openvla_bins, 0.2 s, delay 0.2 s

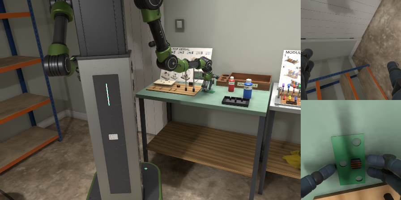R 427 -69 1760, 4 94 35, -60 30 -74, 49, tips 0 -33 130, 12 33 131, -12 33 131. L -424 -136 1645, 3 14 99, 5 99 -14, 126, tips 0 75 145, 12 -74 147, -12 -74 147. Base. Camera 1367, -6 -93 -37

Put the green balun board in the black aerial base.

128 128 128 128 128 128 99 128 128 128 128 128 128 128 128 128 128 128 128 128 128 128 255 128 128 128 128 128 128 128 128 128 128 128 128
